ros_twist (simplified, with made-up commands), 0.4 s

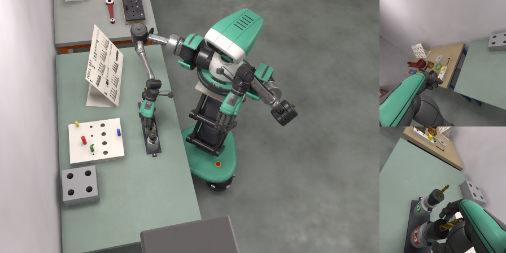R 402 -247 141, 0 -1 -100, 98 20 0, 51, tips 15 14 124, 23 80 126, 6 79 125, -10 40 66, -22 39 60. L 437 153 540, 0 0 -100, -100 0 0, 96, tips 15 12 123, 21 -106 124, 4 -106 125, -13 -107 122, -28 -104 102. Base. Camera 1299 336 1834, -49 -19 -85, -47 88 8

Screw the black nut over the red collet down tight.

right_twist: {linear: {x: 0.000, y: 0.000, z: 0.002}, angular: {x: 0.00, y: 0.00, z: 0.12}}
right_gripper: {position: 0.050}
right_thumb: {thumb_x: 0.000, thumb_y: 0.008, thumb_z: 0.001}
right_index: {index_x: 0.000, index_y: -0.007, index_z: 0.000}
right_middle: {middle_x: 0.000, middle_y: -0.006, middle_z: 0.000}
right_ring: {ring_x: 0.000, ring_y: 0.000, ring_z: 0.000}
right_little: {little_x: 0.000, little_y: 0.000, little_z: 0.000}
left_twist: {linear: {x: 0.000, y: 0.000, z: 0.000}, angular: {x: 0.00, y: 0.00, z: 0.00}}
left_gripper: {position: 0.096}
left_thumb: {thumb_x: 0.000, thumb_y: 0.000, thumb_z: 0.000}
left_index: {index_x: 0.000, index_y: 0.000, index_z: 0.000}
left_middle: {middle_x: 0.000, middle_y: 0.000, middle_z: 0.000}
left_ring: {ring_x: 0.000, ring_y: 0.000, ring_z: 0.000}
left_little: {little_x: 0.000, little_y: 0.000, little_z: 0.000}
cmd_vel: {linear: {x: 0.000, y: 0.000}, angular: {z: 0.000}}
